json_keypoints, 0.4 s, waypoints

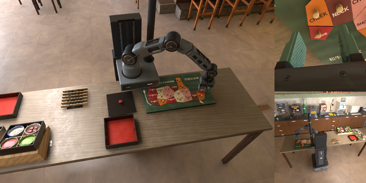R 303 507 115, -1 0 -100, -33 -94 0, 54. Base. Camera 1076 -150 1148, -63 12 -77, 19 98 0
{"arm": {"points": [303.5, 506.3, 235.0, 315.2, 541.6, 115.0, 290.4, 471.4, 115.0]}, "base": [0.0, 0.0, 0.000]}

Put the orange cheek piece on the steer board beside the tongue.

{"arm": {"points": [275.1, 447.5, 268.0, 293.3, 500.6, 147.6, 255.4, 393.2, 148.4]}}
